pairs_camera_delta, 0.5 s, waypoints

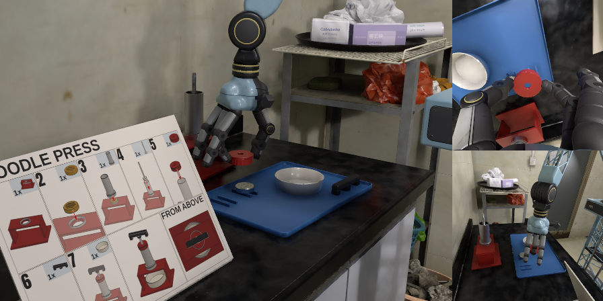R 35 3 1340, -4 96 29, -87 10 -48, 52, tips 0 -39 176, 30 102 173, 0 37 178, -30 97 175. Camera 537, 1 -95 -30

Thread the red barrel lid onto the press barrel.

position x=-19 y=-58 z=+25 rotation rx=+0.4 ry=-20.2 rz=-6.4 grip=-15 thumb thumb_x=+0 thumb_y=+18 thumb_z=-4 index index_x=+0 index_y=-4 index_z=+3 middle middle_x=+0 middle_y=-27 middle_z=-7 ring ring_x=+0 ring_y=-2 ring_z=+1
